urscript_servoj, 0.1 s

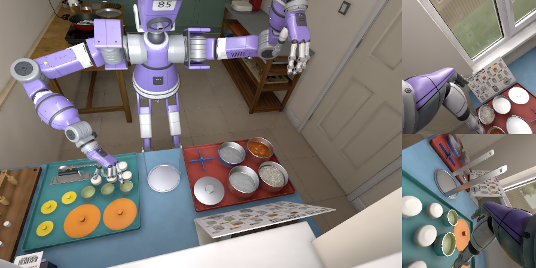R joints 89 75 -93 115 47 -16 -13, 494 -247 97, 50 -11 -86, 39 91 11, 72, tips 15 -12 123, 15 105 124, 6 43 75, -10 40 66. L joints 142 64 -54 89 84 -115 21, 439 382 573, 0 0 -100, -100 0 0, 96, tips 15 12 123, 21 -106 124, 4 -106 125, -13 -107 122. Torso joints 416. Base. Camera 990 -51 879, -65 22 -73, 22 97 10
servoj([1.5534, 1.3128, -1.6171, 2.0014, 0.8199, -0.2828, -0.2186]) # right
rq_move(65) # right
set_thumb([0.015, -0.012, 0.123]) # right
set_index([0.015, 0.105, 0.124]) # right
set_middle([0.006, 0.043, 0.075]) # right
set_ring([-0.010, 0.040, 0.066]) # right
servoj([2.4797, 1.1244, -0.9346, 1.5453, 1.4592, -2.0107, 0.3665]) # left
rq_move(0) # left
set_thumb([0.015, 0.012, 0.123]) # left
set_index([0.021, -0.106, 0.124]) # left
set_middle([0.004, -0.106, 0.125]) # left
set_ring([-0.013, -0.107, 0.122]) # left
set_torso([0.416])
set_base([0.000, 0.000, 0.0000])

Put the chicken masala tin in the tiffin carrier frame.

servoj([1.6589, 1.2852, -1.7173, 1.9888, 0.9130, -0.3325, -0.1408]) # right
rq_move(64) # right
set_index([0.015, 0.106, 0.124]) # right
